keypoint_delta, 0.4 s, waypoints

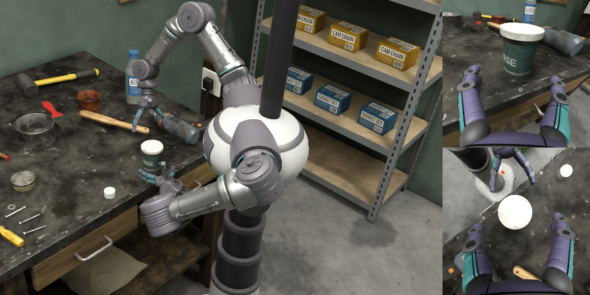R -142 846 1274, 12 91 -41, -96 0 -29, 83, tips 0 -50 96, 8 49 97, -8 49 97. L -111 944 1192, -38 21 90, 92 0 39, 83, tips 0 50 96, 8 -49 97, -8 -49 97. Camera 990, 5 58 82, 100 -8 0

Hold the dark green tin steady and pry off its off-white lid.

R502501494489504506505504511t500512503i500491503m500491503 L498501506495500499504500503t500495500i500505500m500505500
